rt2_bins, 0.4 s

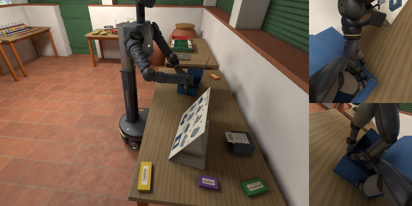R 506 -117 36, -1 14 -99, -1 99 14, 4, tips 15 39 123, 22 58 125, 4 58 125, -13 58 121, -27 62 109. L 438 -101 97, -3 3 -100, -92 38 4, 7, tips 15 -35 124, 20 -56 124, 4 -58 125, -12 -61 122, -27 -62 110. Base. Camera 665 -1380 780, -28 77 -57, 94 34 0

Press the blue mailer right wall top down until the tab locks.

0 128 128 128 128 128 128 255 126 118 134 128 134 130 128 131 128 128 128 128 128 128 128 128 128 124 128 128 128 221 128 128 128 129 126 129 127 126 128 128 128 128 128 128 128 128 128 128
